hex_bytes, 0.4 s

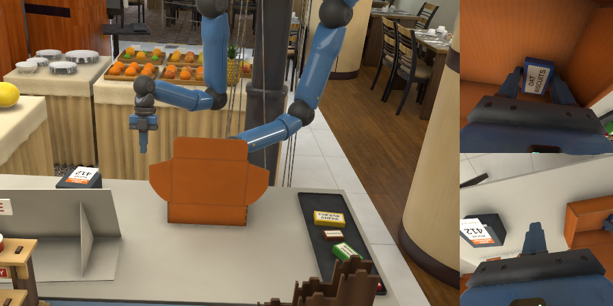R -262 702 1430, 1 97 -24, 100 0 2, 0. L 49 842 1278, 0 98 -20, 100 0 1, 58. Base. Camera 1643, 3 44 90, 100 -6 0

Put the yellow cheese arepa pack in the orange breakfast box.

800800800800800800FFF770807523800800800635800800800
